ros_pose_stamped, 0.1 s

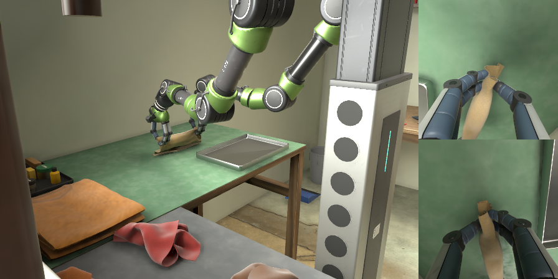R 699 -153 64, 0 0 -100, -100 7 0, 0, tips 0 -9 147, 12 7 147, -12 9 148. L 702 61 65, 0 -1 -100, 98 21 0, 0, tips 0 6 146, 12 -9 147, -12 -11 147. Base. Camera -468 974 534, 66 -69 -30, -72 -69 -1
right_pose: {position: {x: 0.6994, y: -0.1533, z: 0.0642}, orientation: {x: -0.681, y: 0.732, z: 0.001, w: 0.002}}
right_gripper: {position: 0.0000}
right_thumb: {thumb_x: 0.0000, thumb_y: -0.0089, thumb_z: 0.1465}
right_index: {index_x: 0.0115, index_y: 0.0073, index_z: 0.1475}
right_middle: {middle_x: -0.0115, middle_y: 0.0085, middle_z: 0.1478}
left_pose: {position: {x: 0.7018, y: 0.0606, z: 0.0651}, orientation: {x: 0.629, y: 0.777, z: -0.003, w: 0.003}}
left_gripper: {position: 0.0000}
left_thumb: {thumb_x: 0.0000, thumb_y: 0.0062, thumb_z: 0.1463}
left_index: {index_x: 0.0115, index_y: -0.0086, index_z: 0.1472}
left_middle: {middle_x: -0.0115, middle_y: -0.0114, middle_z: 0.1474}
base: {forward: 0.0000, left: 0.0000, turn_left: 0.000}

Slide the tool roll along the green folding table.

right_pose: {position: {x: 0.6755, y: -0.1534, z: 0.0401}, orientation: {x: -0.681, y: 0.733, z: 0.002, w: 0.002}}
right_thumb: {thumb_x: 0.0000, thumb_y: 0.0060, thumb_z: 0.1398}
right_index: {index_x: 0.0115, index_y: -0.0029, index_z: 0.1430}
right_middle: {middle_x: -0.0115, middle_y: -0.0028, middle_z: 0.1429}
left_pose: {position: {x: 0.6775, y: 0.0604, z: 0.0394}, orientation: {x: 0.629, y: 0.778, z: -0.003, w: 0.003}}
left_thumb: {thumb_x: 0.0000, thumb_y: -0.0075, thumb_z: 0.1397}
left_index: {index_x: 0.0115, index_y: 0.0018, index_z: 0.1427}
left_middle: {middle_x: -0.0115, middle_y: -0.0009, middle_z: 0.1434}
base: {forward: -0.0002, left: 0.0000, turn_left: 0.000}
